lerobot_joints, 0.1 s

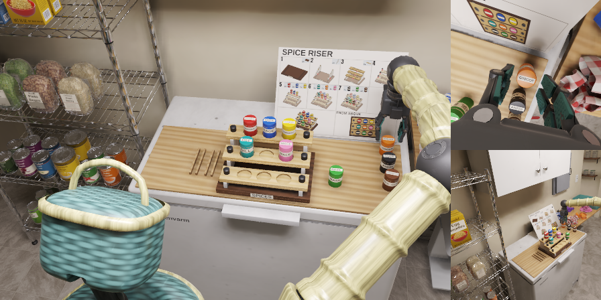R joints 132 45 27 68 -52 -77 9, 843 -593 98, -1 0 -100, -12 -99 0, 55. Torso joints 494. Camera -277 -271 1077, 72 14 -68, 11 -99 -8
{"j1.pos": 132.1, "j2.pos": 45.4, "j3.pos": 27.2, "j4.pos": 68.2, "j5.pos": -51.7, "j6.pos": -76.7, "j7.pos": 8.8, "grip.pos": 50, "t1.pos": 494.4}

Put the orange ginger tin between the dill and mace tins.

{"j1.pos": 131.3, "j2.pos": 45.6, "j3.pos": 26.8, "j4.pos": 68.9, "j5.pos": -51.8, "j6.pos": -75.2, "j7.pos": 9.1, "grip.pos": 50, "t1.pos": 494.4}
